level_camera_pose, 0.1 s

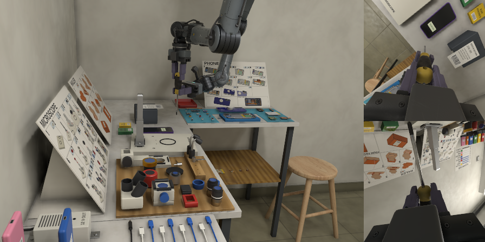R -2 330 1472, -69 5 -72, 72 1 -69, 27. L -3 260 1469, 0 100 1, -80 -1 60, 31. Base. Camera 515, 2 31 95, 100 -5 0
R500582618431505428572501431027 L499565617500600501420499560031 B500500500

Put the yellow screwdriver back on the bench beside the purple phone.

R500582618431506428572501431000 L499565617501600501420500560046
